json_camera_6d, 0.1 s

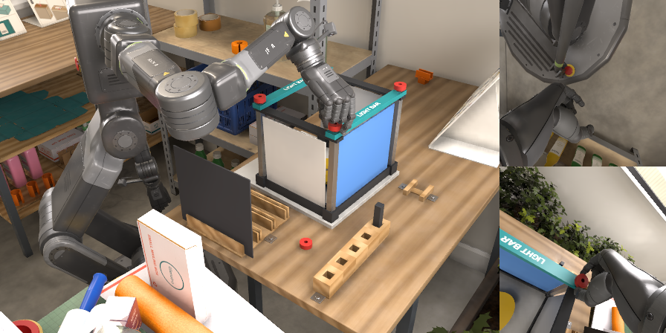R 183 -88 1120, 6 83 55, 70 36 -62, 14, tips 13 26 124, 15 67 125, 6 44 64, -10 41 58, -22 41 52. L -360 139 2050, -7 16 98, -33 -93 13, 27, tips 15 -17 124, 15 -76 126, 7 -44 74, -10 -40 66, -21 -39 59. Base. Camera 1629, -5 -83 -56
{"right": {"position": [0.183, -0.088, 1.120], "rotation": [0.713, -0.423, 0.558, 0.698, 0.361, -0.618], "gripper": 0.014, "thumb": [0.013, 0.026, 0.124], "index": [0.015, 0.067, 0.125], "middle": [0.006, 0.044, 0.064], "ring": [-0.010, 0.041, 0.058], "little": [-0.022, 0.041, 0.052]}, "left": {"position": [-0.360, 0.139, 2.050], "rotation": [-0.941, 0.317, -0.118, -0.331, -0.935, 0.128], "gripper": 0.027, "thumb": [0.015, -0.017, 0.124], "index": [0.015, -0.076, 0.126], "middle": [0.007, -0.044, 0.074], "ring": [-0.010, -0.040, 0.066], "little": [-0.021, -0.039, 0.059]}, "base": [0.000, 0.000, 0.000]}

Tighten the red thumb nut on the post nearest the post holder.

{"right": {"position": [0.182, -0.088, 1.119], "rotation": [0.470, -0.512, 0.719, 0.880, 0.213, -0.424], "gripper": 0.017, "thumb": [0.013, 0.025, 0.124], "index": [0.015, 0.068, 0.125], "middle": [0.006, 0.044, 0.064], "ring": [-0.010, 0.042, 0.058], "little": [-0.022, 0.040, 0.052]}, "left": {"position": [-0.360, 0.139, 2.050], "rotation": [-0.941, 0.318, -0.117, -0.332, -0.935, 0.128], "gripper": 0.027, "thumb": [0.015, -0.017, 0.124], "index": [0.015, -0.075, 0.126], "middle": [0.007, -0.044, 0.074], "ring": [-0.010, -0.040, 0.065], "little": [-0.021, -0.039, 0.059]}, "base": [0.000, 0.000, 0.000]}
